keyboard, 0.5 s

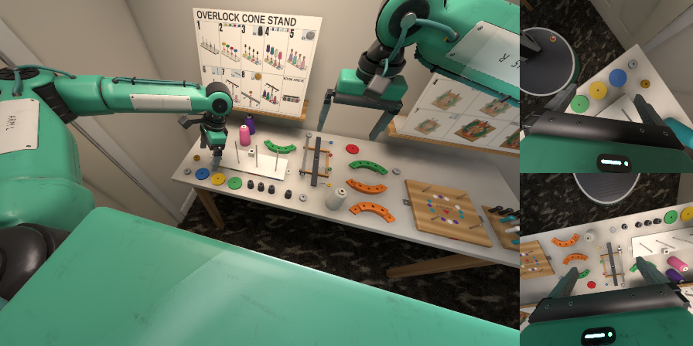R 206 273 324, 0 100 0, -96 0 27, 110. L -181 460 405, -33 93 -18, -47 1 88, 110. Base. Camera 589, 0 81 58, 100 0 0

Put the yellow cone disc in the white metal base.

L> d17 f55 s16 k2 e12 j5 x41
